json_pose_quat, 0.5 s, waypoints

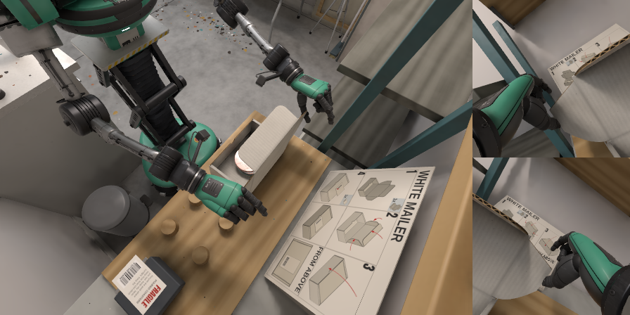R 716 -164 196, 64 20 -74, 73 13 66, 41, tips 13 8 124, 15 85 126, 6 44 74, -10 40 66, -21 39 60. L 697 173 192, 66 -11 -75, -75 0 -66, 41, tips 14 -8 124, 15 -85 126, 6 -44 75, -10 -40 67, -21 -39 60. Base. Camera 752 -286 715, -26 34 -90, 75 66 4
{"right": {"position": [0.716, -0.164, 0.196], "rotation": [0.196, 0.586, 0.727, 0.299], "gripper": 0.041, "thumb": [0.013, 0.008, 0.124], "index": [0.015, 0.085, 0.126], "middle": [0.006, 0.044, 0.074], "ring": [-0.010, 0.040, 0.066], "little": [-0.021, 0.039, 0.060]}, "left": {"position": [0.697, 0.173, 0.192], "rotation": [0.214, -0.646, 0.675, -0.286], "gripper": 0.041, "thumb": [0.014, -0.008, 0.124], "index": [0.015, -0.085, 0.126], "middle": [0.006, -0.044, 0.075], "ring": [-0.010, -0.040, 0.067], "little": [-0.021, -0.039, 0.060]}, "base": [0.000, 0.000, 0.000]}

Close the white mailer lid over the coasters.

{"right": {"position": [0.684, -0.142, 0.193], "rotation": [0.158, 0.589, 0.752, 0.251], "thumb": [0.018, 0.009, 0.125], "middle": [0.006, 0.044, 0.073], "ring": [-0.010, 0.040, 0.067]}, "left": {"position": [0.669, 0.146, 0.189], "rotation": [0.174, -0.647, 0.703, -0.238], "gripper": 0.042, "thumb": [0.017, -0.009, 0.124], "middle": [0.006, -0.043, 0.074], "little": [-0.020, -0.039, 0.060]}}
